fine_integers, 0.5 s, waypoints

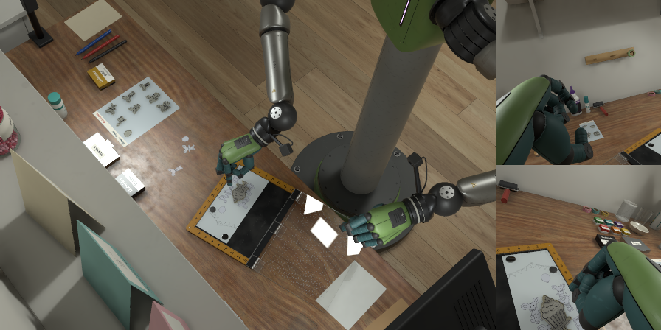R 590 187 57, 29 30 -91, 96 -13 26, 0, tips 21 44 80, 17 48 124, 6 44 74, -10 40 66, -22 38 59. L 419 459 240, 69 -30 -66, -72 -35 -60, 13, tips 17 -27 106, 18 -65 107, 6 -44 74, -10 -41 66, -21 -39 59. Camera 821 882 1479, -18 -45 -88, -94 33 2
59012,18686,5653,-22418,-20546,-6692,0,2127,4412,8047,1729,4760,12448,620,4395,7410,-996,4005,6625,-2219,3848,5944,41850,45898,23969,-21161,16539,-11778,1292,1703,-2660,10593,1756,-6540,10715,610,-4364,7363,-971,-4052,6564,-2133,-3939,5920

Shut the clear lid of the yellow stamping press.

59768,18284,5493,-20941,-22855,-6753,0,2146,4469,7972,1727,4761,12469,619,4395,7400,-946,3977,6668,-2216,3849,5935,40622,47389,20210,-19926,19027,-8674,1435,1687,-2610,10660,1664,-6775,10780,609,-4337,7430,-972,-4048,6631,-2129,-3912,6008
